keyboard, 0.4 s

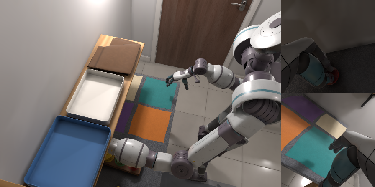R 321 1410 1071, 0 100 0, -97 0 23, 119, tips 21 -14 152, 30 130 154, 6 130 155. L -304 1477 541, -14 99 -4, 96 14 25, 4, tips 22 -40 153, 30 -65 154, 6 -65 155. Base. Camera 1522, 3 82 58, 100 -4 0

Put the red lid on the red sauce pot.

L> d42 r3 s37 x4
